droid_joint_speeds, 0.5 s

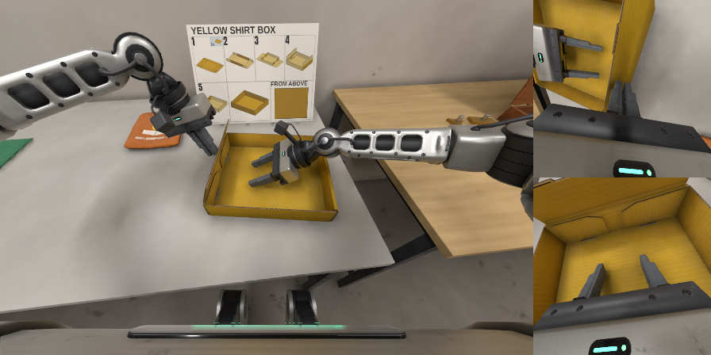R joints 77 36 -103 98 -58 24 -55, 437 33 18, 5 83 -56, 100 -6 0, 61. L joints 83 47 -79 103 -82 82 -128, 441 137 102, -1 -33 -94, 5 94 -33, 4. Torso joints 335. Base. Head 0 52. Camera 115 0 402, 62 0 -78, 0 -100 0

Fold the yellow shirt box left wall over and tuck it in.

[0.00, 0.00, 0.00, 0.00, 0.00, 0.00, 0.00, 0.44, -0.02, -0.01, -0.01, 0.00, -0.02, -0.02, 0.00, 0.78, 0.000, 0.000, 0.000, 0.000, 0.00, 0.00]
